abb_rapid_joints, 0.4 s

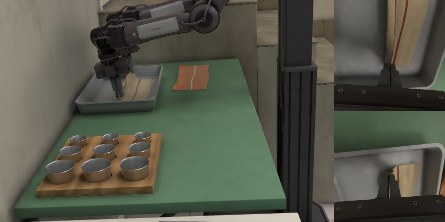R joints 22 -4 -11 62 35 -94 66, 517 -179 54, -16 0 -99, -99 0 16, 2. L joints 22 -5 -6 61 -23 -93 -60, 518 120 55, -15 0 -99, -99 0 15, 2. Torso joints 906. Base. Camera 226 1612 556, 8 -93 -36, -100 -6 -8
T_ROB_R: MoveAbsJ [22.2,-3.7,-10.6,61.7,34.8,-93.5,66.4], vmax, fine, tool0;
T_ROB_R: g_MoveTo 2.4;
T_ROB_L: MoveAbsJ [22.4,-5.0,-6.2,61.4,-22.6,-93.0,-59.7], vmax, fine, tool0;
T_ROB_L: g_MoveTo 2.3;
Set_torso [906.4];
Set_base [0.0,0.0,0.0];

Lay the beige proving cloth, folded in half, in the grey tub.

T_ROB_R: MoveAbsJ [26.5,-5.3,-7.7,53.5,32.6,-90.6,66.8], vmax, fine, tool0;
T_ROB_R: g_MoveTo 5.5;
T_ROB_L: MoveAbsJ [27.4,-4.9,-6.5,52.3,-21.5,-90.2,-60.5], vmax, fine, tool0;
T_ROB_L: g_MoveTo 4.1;
Set_base [0.1,0.0,0.0];
